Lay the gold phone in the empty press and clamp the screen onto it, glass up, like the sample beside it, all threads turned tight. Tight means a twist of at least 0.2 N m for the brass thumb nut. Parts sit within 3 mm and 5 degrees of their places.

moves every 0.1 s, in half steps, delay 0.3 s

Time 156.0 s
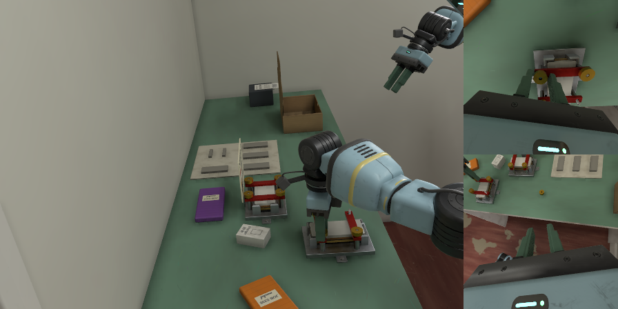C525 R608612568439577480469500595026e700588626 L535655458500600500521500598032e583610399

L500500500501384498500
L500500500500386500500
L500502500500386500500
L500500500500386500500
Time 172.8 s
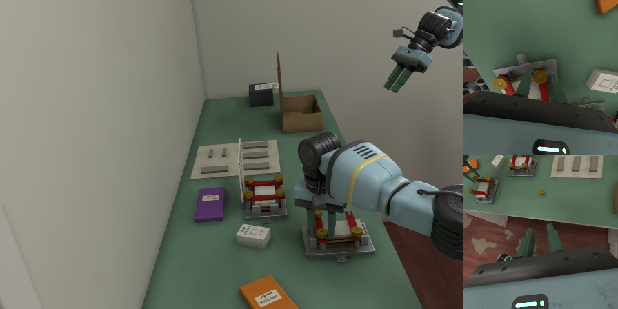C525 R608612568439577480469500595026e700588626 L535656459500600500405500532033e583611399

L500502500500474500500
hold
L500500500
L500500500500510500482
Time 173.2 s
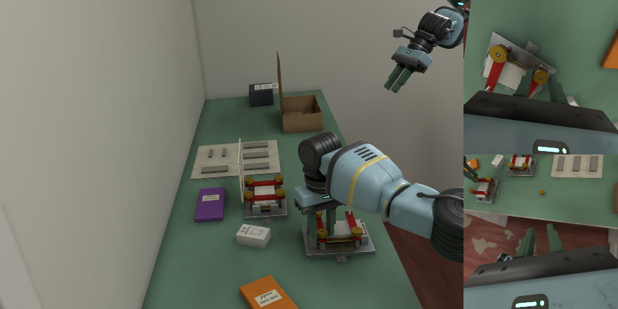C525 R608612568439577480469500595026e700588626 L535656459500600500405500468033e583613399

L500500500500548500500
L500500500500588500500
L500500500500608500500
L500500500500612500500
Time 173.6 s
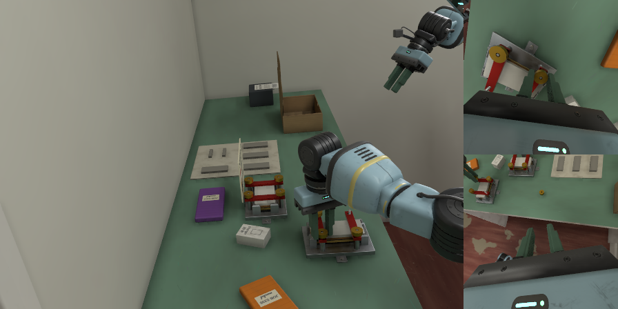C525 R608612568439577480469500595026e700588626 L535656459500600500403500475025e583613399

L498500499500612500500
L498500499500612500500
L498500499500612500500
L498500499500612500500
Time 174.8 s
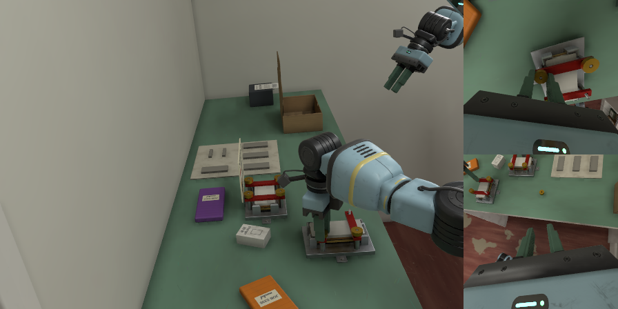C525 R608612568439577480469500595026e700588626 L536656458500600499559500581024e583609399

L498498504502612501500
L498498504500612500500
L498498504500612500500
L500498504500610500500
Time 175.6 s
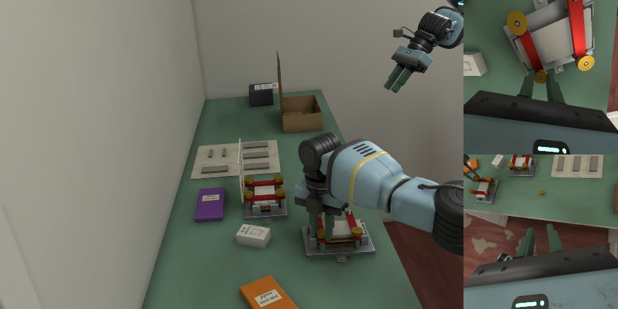C525 R608612568439577480469500595026e700588626 L535656458500600499576500435024e583608398

L501498503500566500500
L501498503500566500500
L501498503500566500500
L500500500500492500500
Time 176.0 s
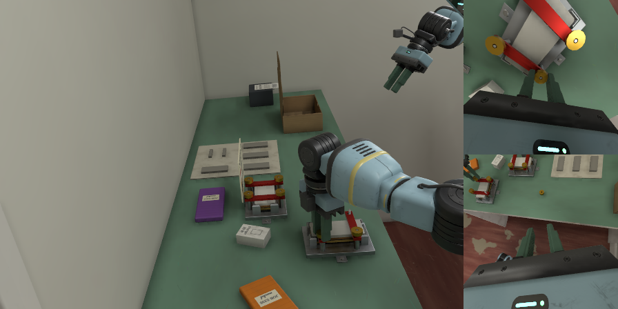C525 R608612568439577480469500595026e700588626 L535656458500600500535500406024e583608398

hold
hold
hold
hold
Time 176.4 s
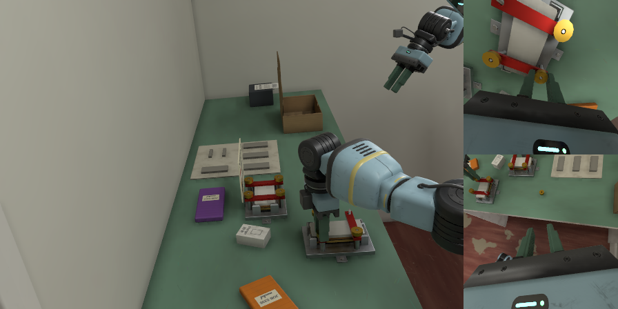C525 R608612568439577480469500595026e700588626 L535656458500600500519500402024e583608398

L500500500500518500500
L500500500500536500500
L500500500500530500500
hold
hold
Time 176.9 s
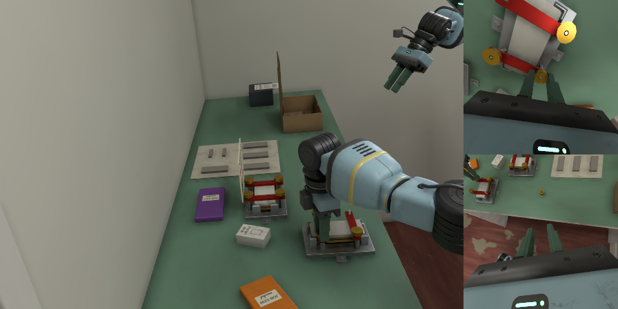C525 R608612568439577480469500595026e700588626 L535656458500600500516500401024e583608398

L500500500500504500510
hold
L500500500500502500500
hold
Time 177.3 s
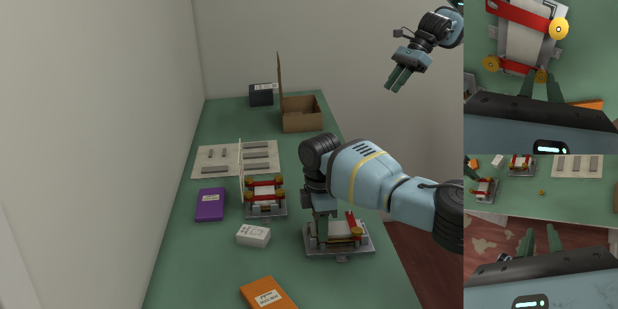C525 R608612568439577480469500595026e700588626 L535656458500600500504500400024e583608398

hold
hold
L500476500
L501456507501496498504
L509462543501478492500
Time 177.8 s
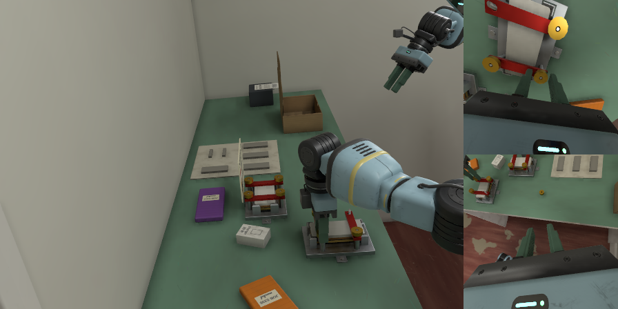C525 R608612568439577480469500595026e700588626 L535656458500600500503500400034e583608398

L518484584503454484500
L521496612505436478500
L523500623509424475500
L524504626515416476500
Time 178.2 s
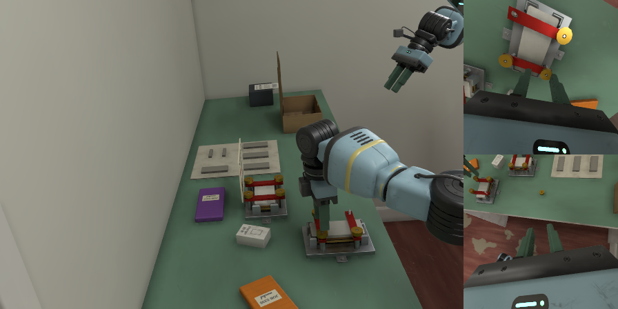C525 R608612568439577480469500595026e700588626 L537649467506600501520500402038e581605406

L522504625521414476500
L518506624524412480500
L516506625527410483500
L511506625529412489500
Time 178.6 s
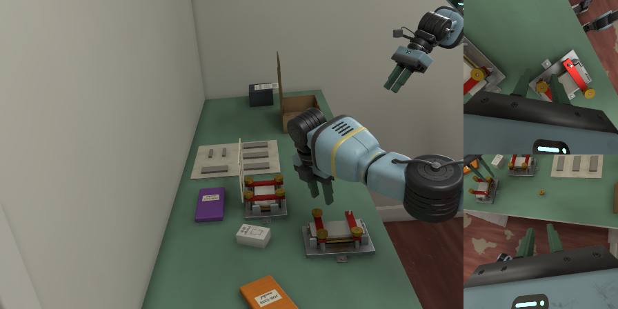C525 R608612569439577480469500595026e700588626 L542649491517597515566500425038e579607421

L508506621531412494500e503526512
L506506621531416498500
L505508613529422504500e510536533
L505514613527426507500e515544555
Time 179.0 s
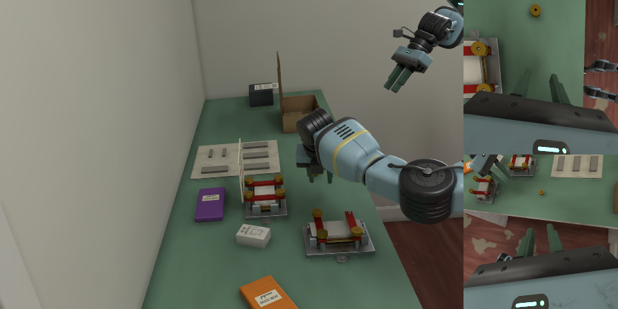C525 R608612568439577480469500595026e700588626 L545651517509590543598500481038e580613428

L506518612526430509500
L506526586518448510500
L504536545510470507500e513514536
L500528515505488504500
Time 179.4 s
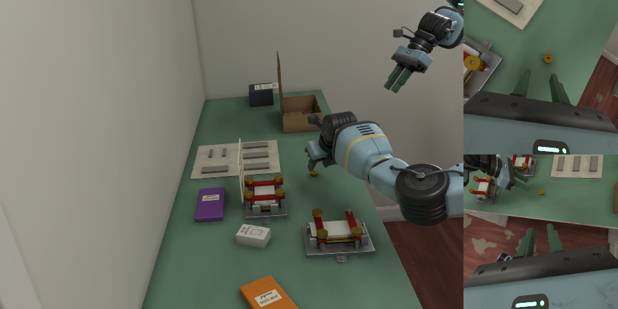C525 R608612568439577480469500595026e700588626 L547654542477579557593500537038e582620436

hold
hold
L500500500
L499502502
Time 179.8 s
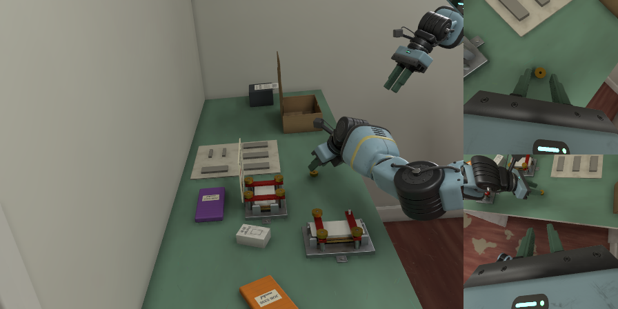C525 R608612568439577480469500595026e700588626 L547659551463574556583500555038e585624445

L493520510500498500500
L486542522500496500500
L488542523
L492524514499498502482
hold
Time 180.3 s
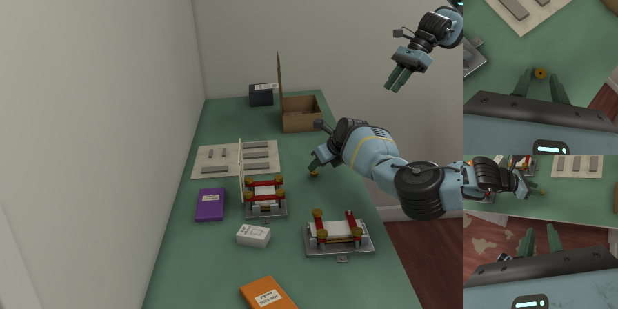C525 R608612568439577480469500595026e700588626 L547661552463574556583500556038e586624447

L498502499500500500500
hold
L500500500
hold
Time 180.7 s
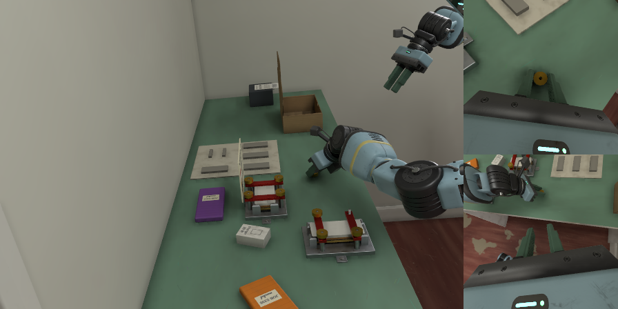C525 R608612568439577480469500595026e700588626 L545667555461574555582501557027e588626451

hold
L500476500
L502452496
L503436473
L509434445
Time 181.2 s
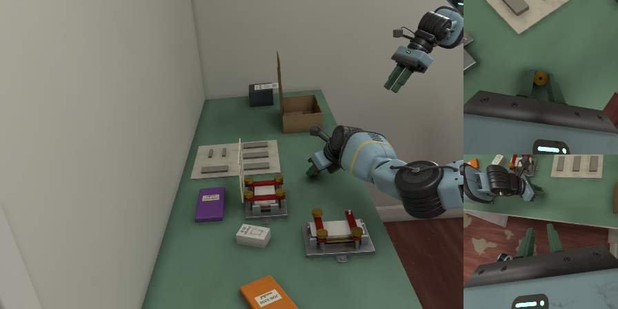C525 R608612568439577480469500595026e700588626 L545665555462574555582500557026e588626451

L514442412
L522456390500498500500
L523470377
L524480375
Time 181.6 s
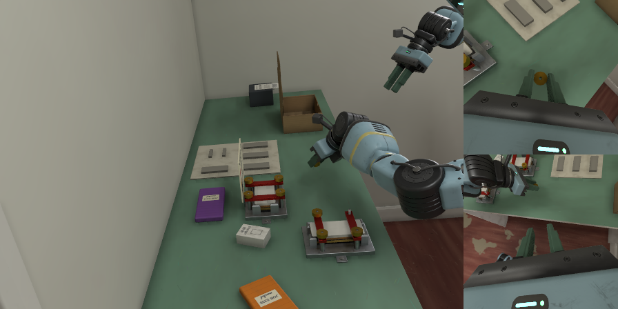C525 R608612569439577480469500595026e700588627 L546653547462574555582501557026e584622444

L525486373501500498500e509494373
L525492373e518492373
L523496372500498500500e530492376
L525498373
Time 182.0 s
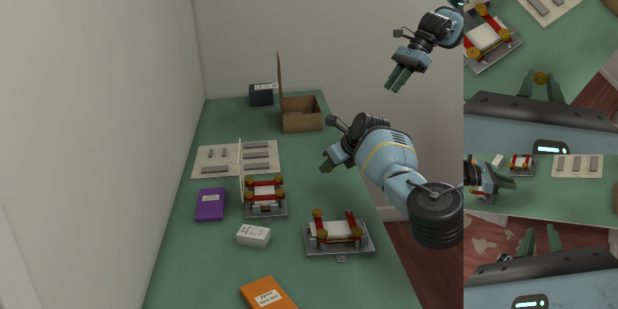C525 R608612568439577480469500595026e700588626 L551647521461574555582501558026e582621419

L523500377
L522506385
L518508408
L513508434
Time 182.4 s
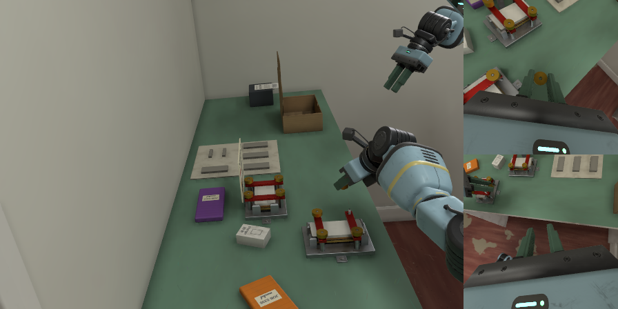C525 R608612568439577480469500595026e700588626 L556646494460574555581501559026e587620392

L505506467
L502504490
hold
hold
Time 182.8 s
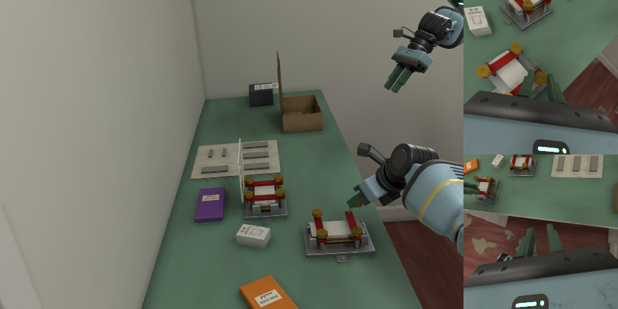C525 R608612568439577480469500595026e700588626 L559647476460574555581500559026e598618373

L488504512
L479508524
L481510524e483504525
L488510519e487498516
L494508508e493502510
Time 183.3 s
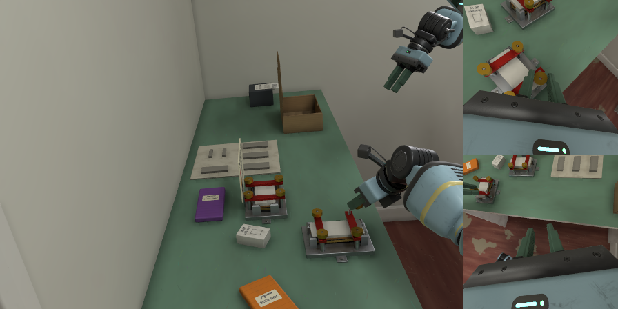C525 R608612568439577480469500595026e700588626 L558648478461574555581500558026e597619374

L499510502
L500512500
L500516500
L501516498
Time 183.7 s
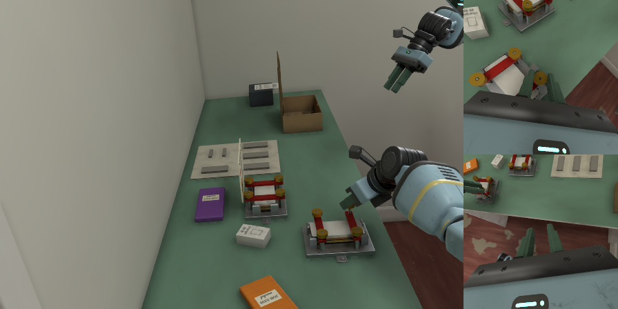C525 R608612569439577480469500595026e700589626 L555650481461574555581500558026e595619377

L501514498
L500508500
hold
hold
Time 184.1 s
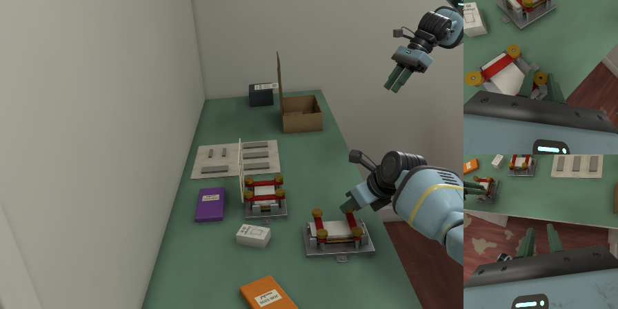C525 R608612568439577480469500595026e700588626 L555653481461574555581500558026e596620376

L500500500500500500500
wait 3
L500500500500500500510
hold
hold
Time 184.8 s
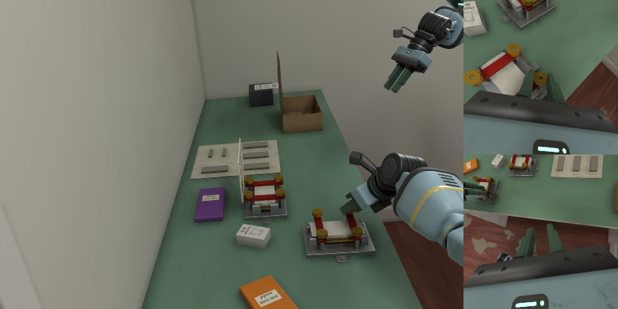C525 R608612568439577480469500595026e700588626 L555654481460574555581500558026e596621376

hold
L500500500498498499500
L498504499483488484500
L498508499462474466500
L500508500452458451500
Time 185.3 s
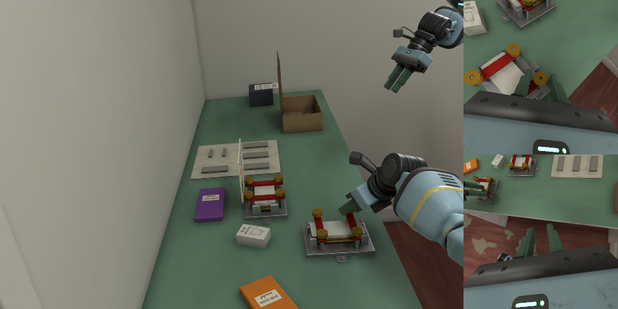C525 R608612568439577480469500595026e700588626 L555654481460574555581500558036e596621376

L503508497450442444500
L505506493461428444500e456474605
L506502496473418447500
L505500498487404464500
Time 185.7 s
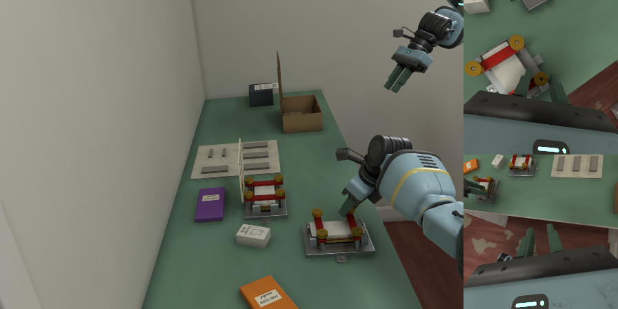C525 R608612568439577480469500595026e700588626 L555655480471591530569499572036e588618390

L503500499496394485500
L501500498500390496500
L500500500500388500500
L500500500500388500500
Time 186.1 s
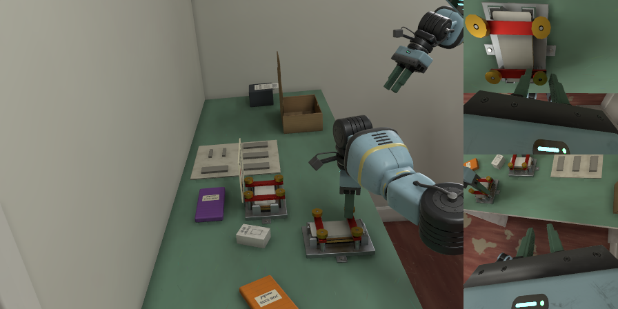C525 R608612569439577480469500595026e700589626 L556656480499600501514500599036e581615408

L500500500500388500500
L500500500500388500500e501504503
L500500500500390500500
L500500500500424500500
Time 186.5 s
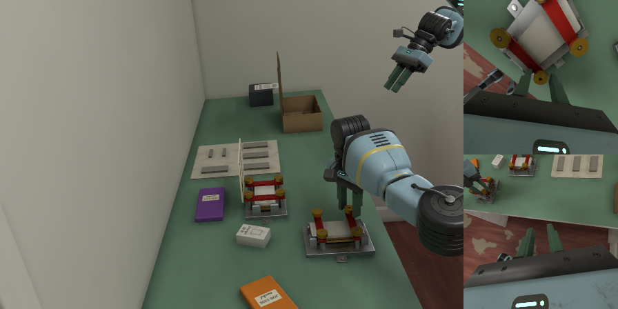C525 R608612568439577480469500595026e700589626 L556656480500600500437500578036e582617409

L500502500
hold
L500500500500500500500
hold
